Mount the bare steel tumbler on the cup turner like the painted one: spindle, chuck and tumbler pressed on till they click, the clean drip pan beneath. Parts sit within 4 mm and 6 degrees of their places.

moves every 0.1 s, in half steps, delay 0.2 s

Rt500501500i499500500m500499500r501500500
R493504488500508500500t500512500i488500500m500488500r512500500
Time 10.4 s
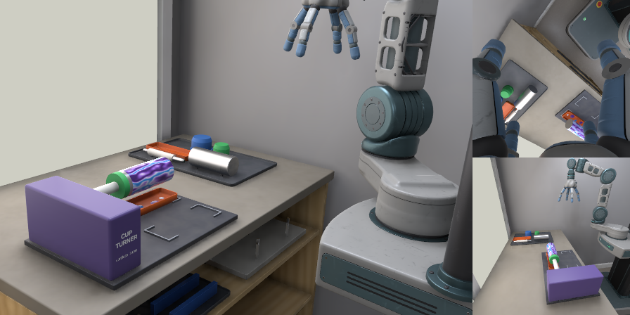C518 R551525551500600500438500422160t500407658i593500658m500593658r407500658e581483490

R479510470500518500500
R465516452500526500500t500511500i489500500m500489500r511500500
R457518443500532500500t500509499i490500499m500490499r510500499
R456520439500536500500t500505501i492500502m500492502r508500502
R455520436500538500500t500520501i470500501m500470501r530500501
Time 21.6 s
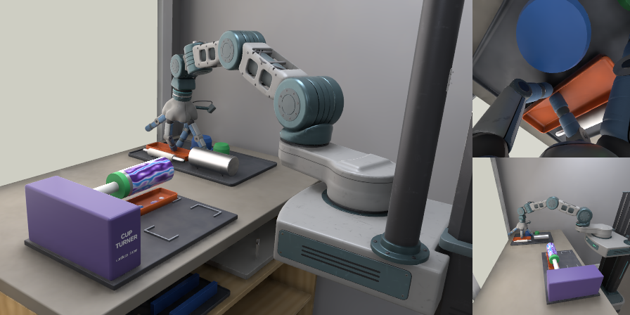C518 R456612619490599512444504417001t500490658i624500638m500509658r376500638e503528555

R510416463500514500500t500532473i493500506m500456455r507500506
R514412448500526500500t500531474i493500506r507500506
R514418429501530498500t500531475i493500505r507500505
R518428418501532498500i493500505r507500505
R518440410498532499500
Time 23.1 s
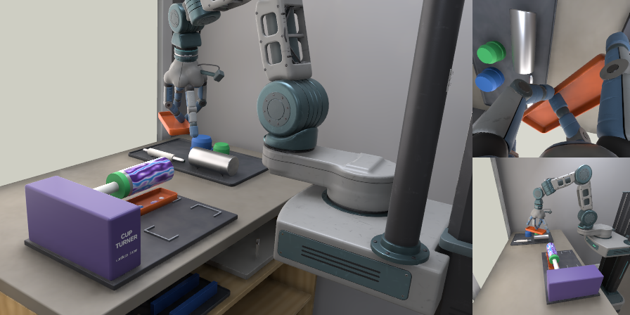C518 R468575561500599517404505471000t500493656i604500653m500508656r399500654e517485503

R520500392498532499500i502500499r503500501
R518506391498532499500
R518510393498532499500i497500501
R520514394499530498500t500530476i499500500
R520520394497530497500
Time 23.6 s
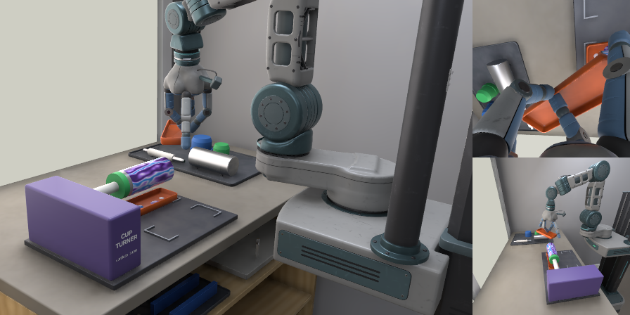C518 R474574532504599516400504500000t500493656i607500651m500508656r403500656e525483483

R519526395498532499500i497500502
R518532399498532499500i495500503
R517540403498530499500
R516550407498530499500i498500501m500456454
R514564417498532499500e478498465
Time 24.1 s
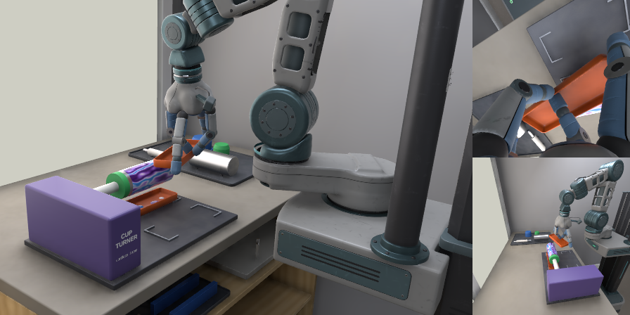C518 R479580504509599514404505529000t500493656i604500653m500508656r403500656e532484470

R513572429498530501500e454496455
R509574451499522502500e440498459
R505566472500514500500e442502478
R503544490500508500500e460506494
R501518498499504502500e483504495
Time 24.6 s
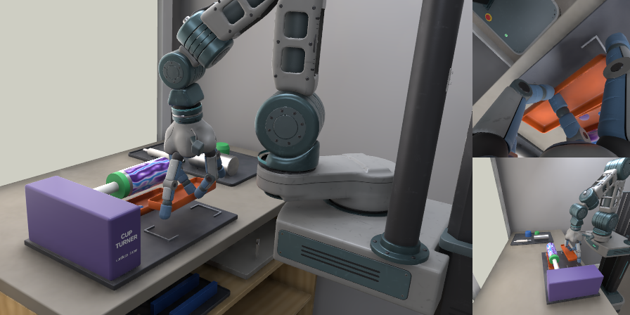C518 R483598484512599511415505553000t500493656i603500653m500508656r403500656e523483459

R500504500
hold
hold
hold
R504512499504498507500e505502483
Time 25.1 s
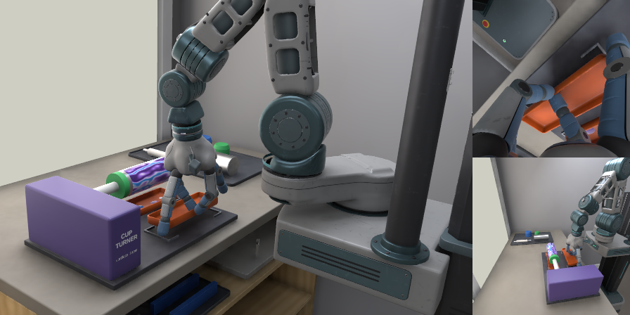C518 R483604482512599510417505556000t500493656i603500653m500508656r403500656e517484458

R506524500507498514500e506506469
R507524498505498512500e500506477
R502518501e489506493
R499514504e487504501
R500510500e490504499
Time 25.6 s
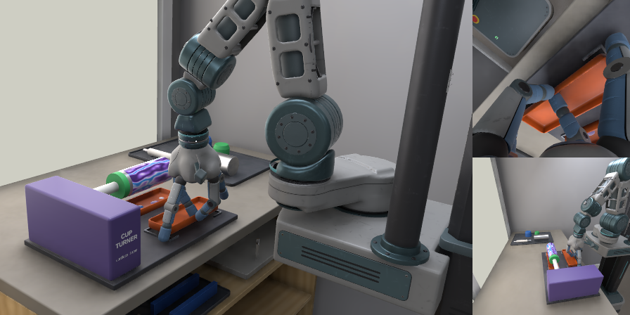C518 R484608482505599513417497555000t500493656i603500653m500508656r403500656e518485454

Re494504498
hold
hold
R500504500
Rt500523483m500463467
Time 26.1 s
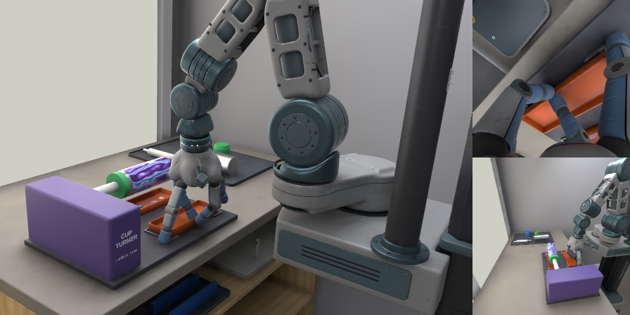C518 R484609482504599512417497555000t500493656i604500653m500508656r403500656e517485454

Rt500508495i499500500m500486491
Rt500499500i499500500m500501500
Rt500497500i500500501m500503500
Rt500496500i499500501m500505500
Rt500485500i506500496m500515500r488500493
Rt500485501i514500490m500515501r482500490
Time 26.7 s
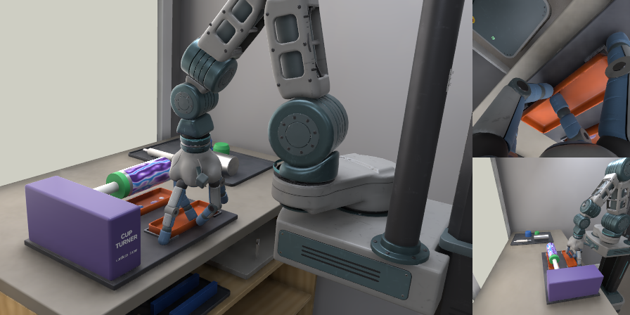C518 R484609483504599512417497555001t500490656i604500653m500511656r403500656e516485455

Rt500489501i515500490m500511501
Ri520500483r483500489
Ri512500490r489500491
R500496500i506500495m500503501r492500493
R501474504m500504502r495500496
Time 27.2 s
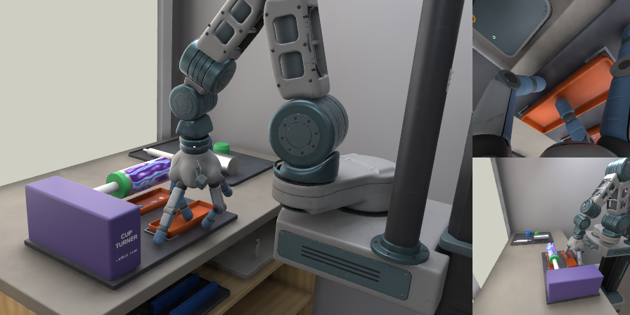C518 R484610482505599513417497555027t500476657i622500640m500523656r383500644e516486454

R506450510i499500501m500502501e544492472
R516432525m500500501e557494463
R526428536m500499500e557496465
R527440540e541496478
R524460535e524498488
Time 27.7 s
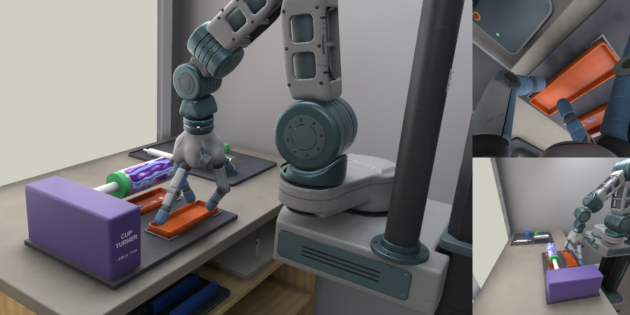C518 R486598486505599513416497555030t500476657i624500638m500525658r376500639e524484449

R515480521
R504494507
R499500502
hold
hold
